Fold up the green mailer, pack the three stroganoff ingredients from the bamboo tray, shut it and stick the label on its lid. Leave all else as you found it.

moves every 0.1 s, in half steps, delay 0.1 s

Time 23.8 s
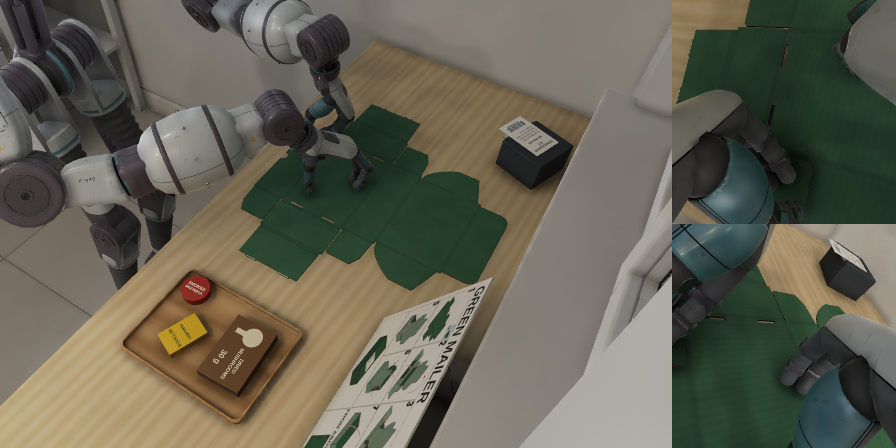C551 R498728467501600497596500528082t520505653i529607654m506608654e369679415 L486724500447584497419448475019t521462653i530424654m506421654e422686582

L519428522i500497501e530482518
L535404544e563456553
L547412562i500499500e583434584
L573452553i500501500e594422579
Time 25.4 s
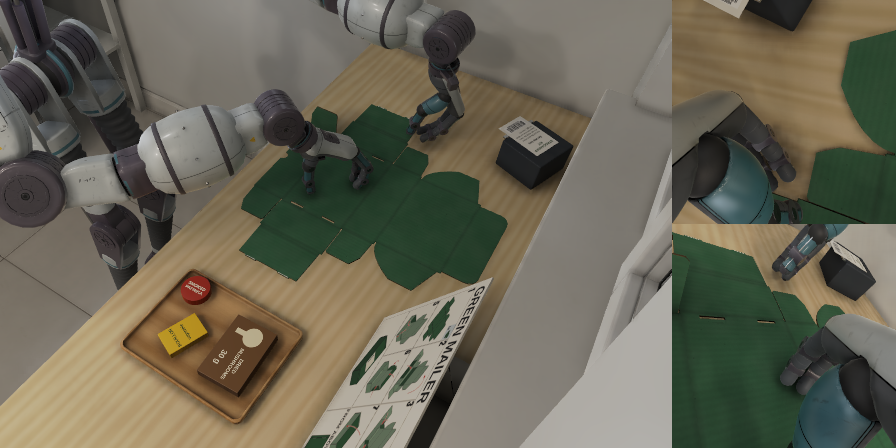C551 R498728467501600497596500528082t520505653i529606654m506608654e369679415 L551724503445584497420446475020t521462653i530422655m506421654e466652564

L503518497
Li500499500
hold
L504508498
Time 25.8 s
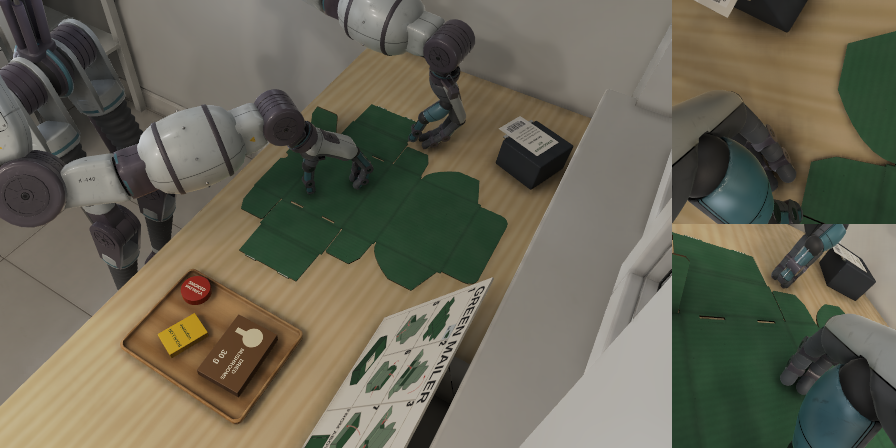C551 R498728467501600497596500528082t520505653i529607654m506608654e369679415 L551726502447584497419448475020t521462653i530423655m506421654e466653564

hold
L504508498i500499500
L504510498i500498500
L504512498
hold
Li500497501
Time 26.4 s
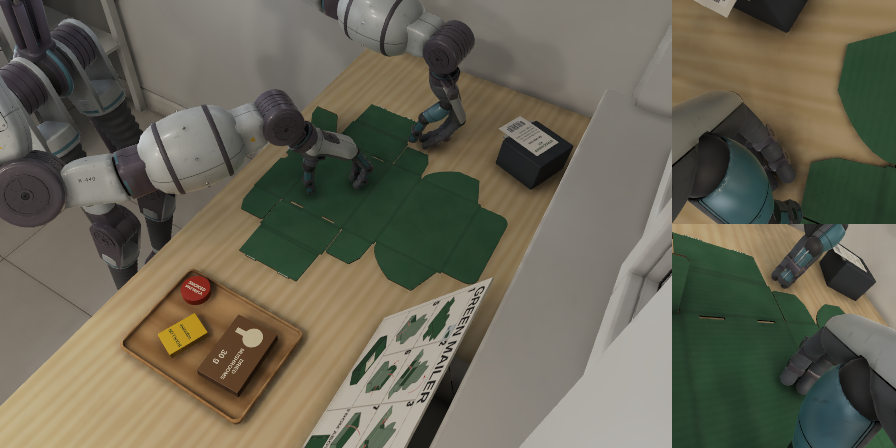C551 R498728467501600497596500528082t520505653i529607654m506608654e369679415 L551727502447585497418448475019t521462653i530424654m506422654e466653563

Li500496501
hold
L499510494
L487510481i500495502
L478510470
L479508472i500495502
L487506481i500494502
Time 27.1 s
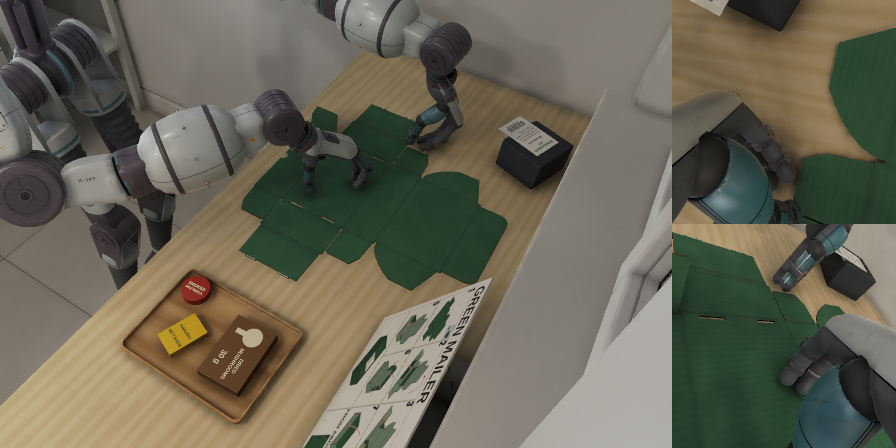C551 R498728467501600497596500528082t520505653i529607654m506608654e369679415 L548726499447585497418448475020t521462653i529422655m506422654e464654563

L492508486i501497501
L495506489
L497502488i502501500
L500494489i502503499
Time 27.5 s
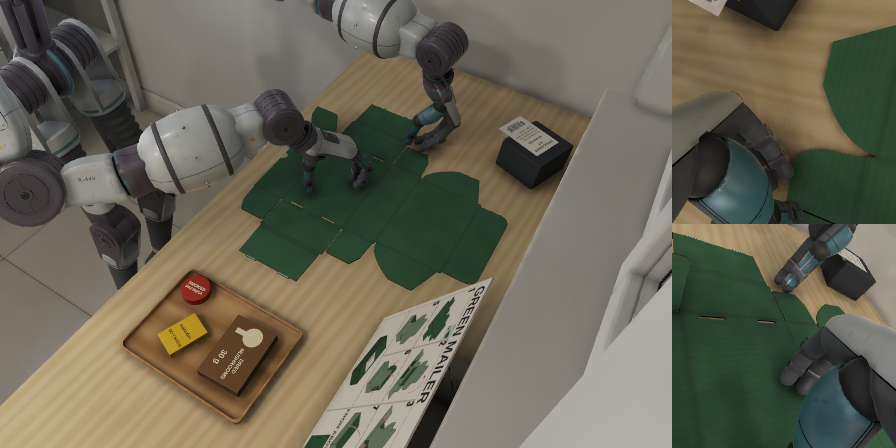C551 R498728468501600497596500528082t520505653i529607654m505608654e369679415 L547725498448585497418449474023t521462653i528416656m506422654e464655564

R494548496 L501486487i502505499
L503476486i502507498
L502472479i502509498
L498472477i502509498
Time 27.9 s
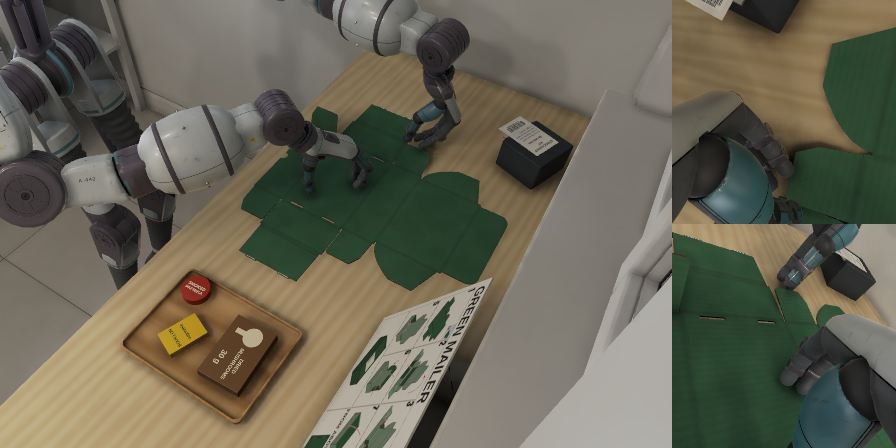C551 R498728467501600497596500528082t520505653i529606654m506608654e369679415 L547721498447585497418448474023t521462653i529417656m506422654e465654564

L493474470i502508498e505492498
L489476465i501507498
L486480463i501505499
L485486465
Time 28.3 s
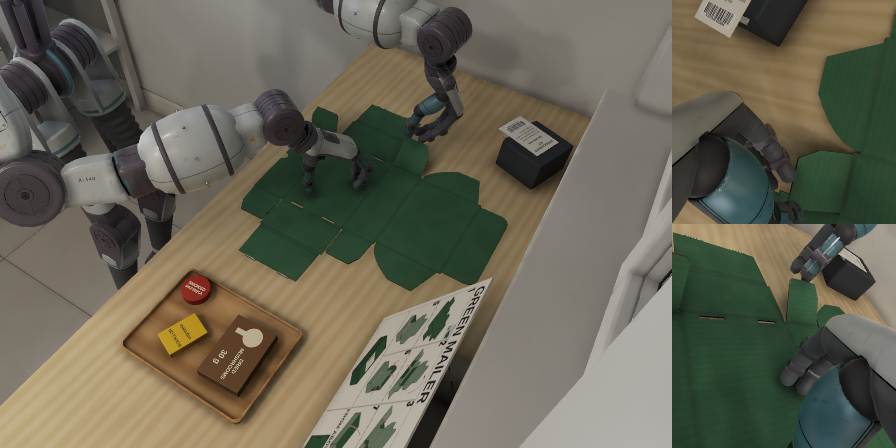C551 R498728467501600497596500528082t520505653i529607654m506608654e369679415 L545714493448585497418449474018t521462653i531426653m506422654e466652563

Li500499501
L500506489i500497501
L503508497i500495502
Li500494502
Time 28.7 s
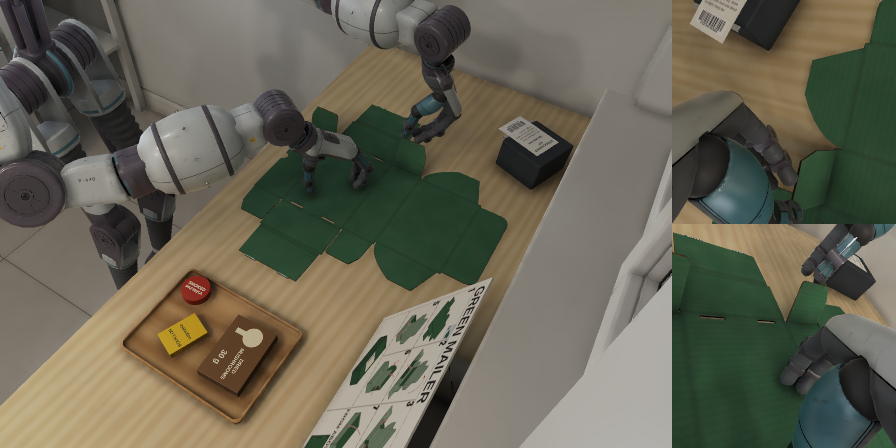C551 R498728467501600497596500528082t520505653i529607654m506608654e369679415 L544712490447585497418448474017t521462653i530428653m506422654e466653562

Li500493502
L503508497i500493502
L508502508i500492502
L516496521
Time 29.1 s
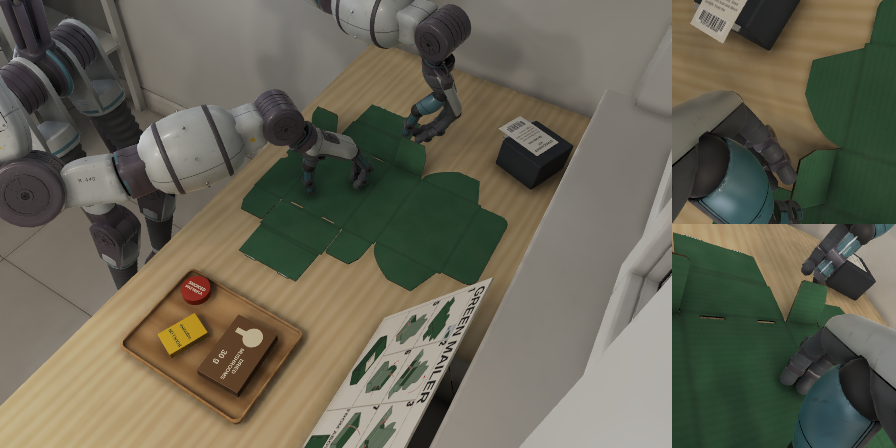C551 R498728467501600497596500528082t520505653i529607654m506608654e369679415 L544711490447585497418448475019t521462653i530425654m506422654e466652562

L528512540i500495501
L535538550
L530562544i500502499
L519568524i500503499
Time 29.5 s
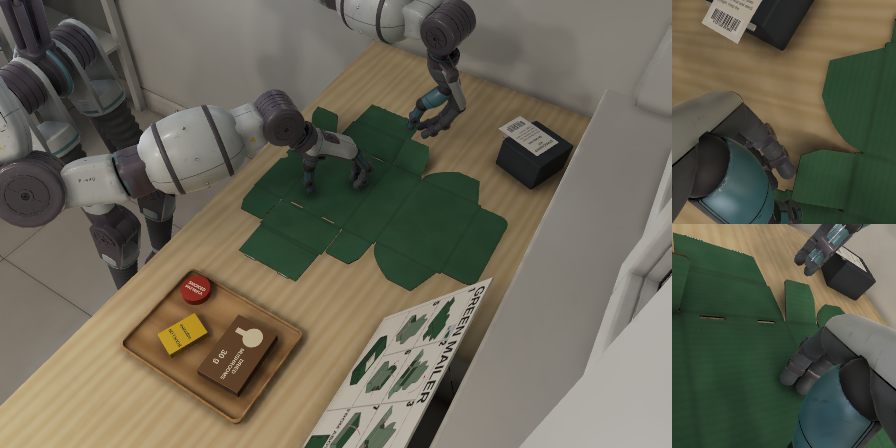C551 R498728467501600497596500528082t520505653i529607654m506608654e369679415 L548715498446584497419448475022t521462653i530418656m506422654e467652565

L506550499i500503499
L495526483
L488494473
L484472468i500501500
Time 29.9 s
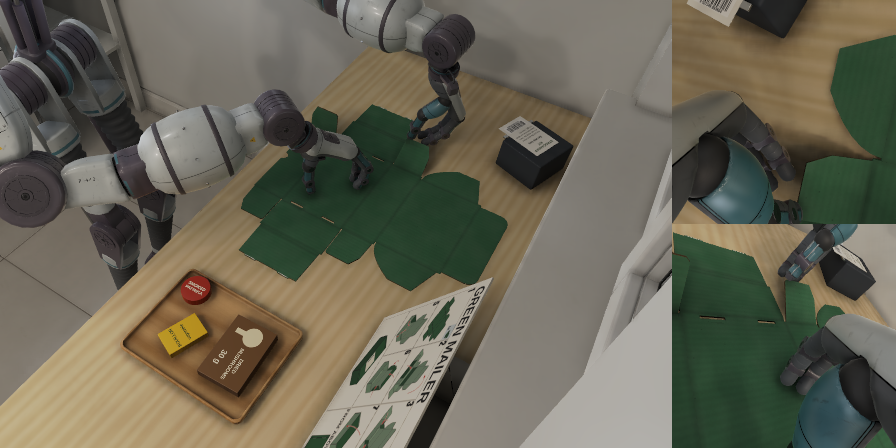C551 R498728467501600497596500528082t520505653i529607654m506608654e369679415 L548722498446584497419448475021t521462653i530421654m506422654e466653563

L479458461
L473458453
L467472440e498500481
L464488433
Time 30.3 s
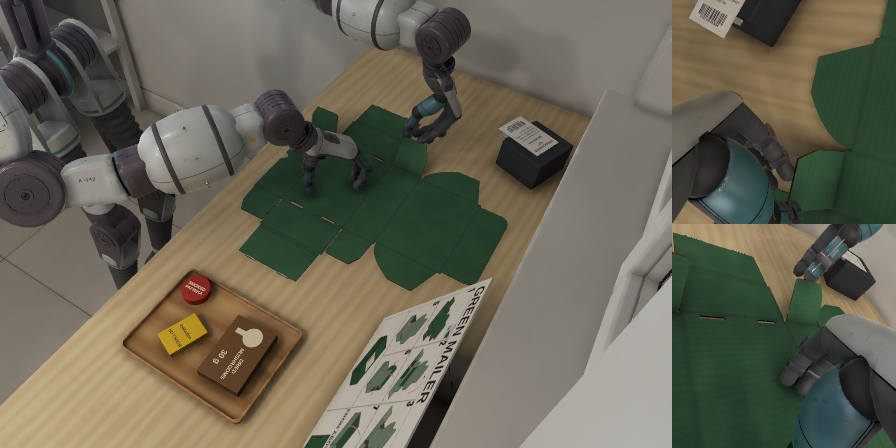C551 R498728467501600497596500528082t520505653i529607654m506608654e369679415 L543712490447585497418448475021t521462653i530421655m506422654e465654561

L464512433
L466532436
L472550447
L480558461
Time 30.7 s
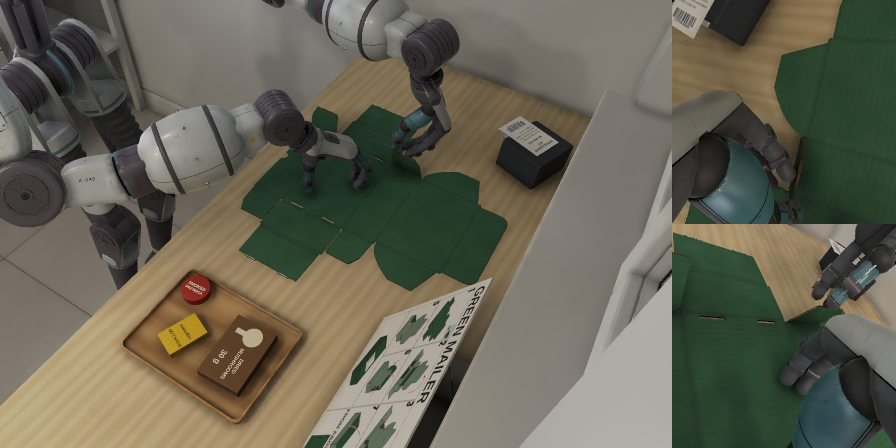C551 R498728467501600497596500528082t520505653i529607654m506608654e369679415 L535714476447585497418448475020t521462653i530422654m506422654e463656554

L490558476
L496548486i499500500
L502530495
L504510500
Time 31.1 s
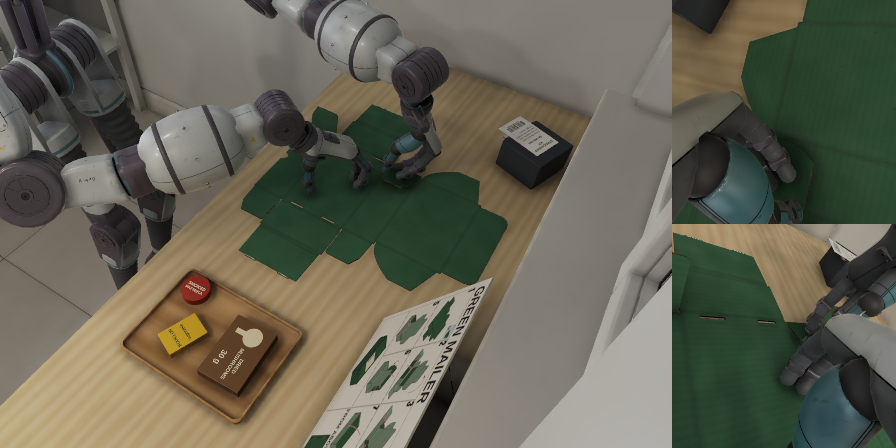C551 R498728467501600497596500528082t520505653i529607654m506608654e369679415 L532724472447584497419448475020t521462653i529423654m506422654e460658550

L509470511i500498501
L519428524
L535408544i501498501
L543420562i501500500e530470548
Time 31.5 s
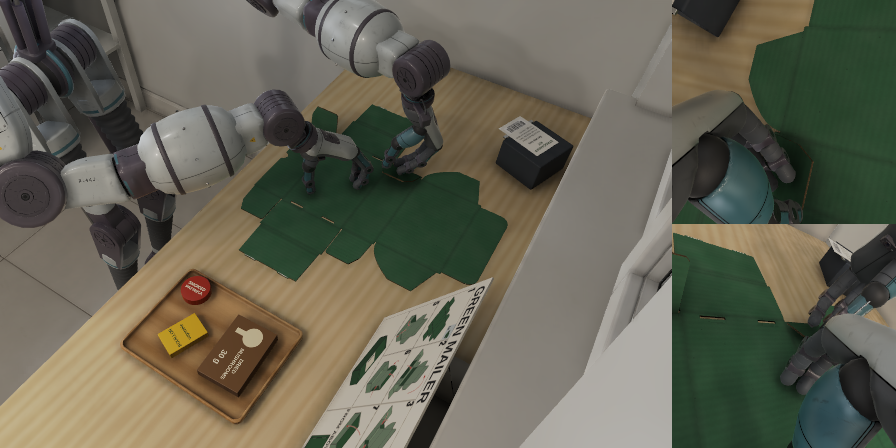C551 R498728467501600497596500528082t521505653i529607654m506608654e369679415 L534714475447585497418448475020t521462653i529422655m506422654e463656555

L537460584e520484565
L528496599e503500577
L514528607e486514583
L509538610e481516585
